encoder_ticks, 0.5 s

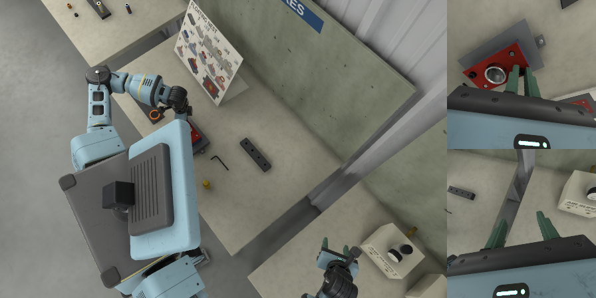R joints 71 72 -38 97 -86 72 -17, 530 -415 276, 52 38 -76, 59 -81 0, 58. L joints 79 75 -78 122 -102 82 -168, 361 363 76, 0 -1 -100, 57 82 -1, 12. Torso joints 492. Base. Camera 210 -311 1390, 16 33 -93, 85 -53 -4
2851,2866,1617,3155,1068,2872,1859,58,2942,2902,1156,3434,888,2983,139,12,492,0,0,2048

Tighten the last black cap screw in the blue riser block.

2852,2865,1617,3154,1067,2873,1860,58,2940,2903,1156,3431,892,2978,134,23,492,0,0,2048
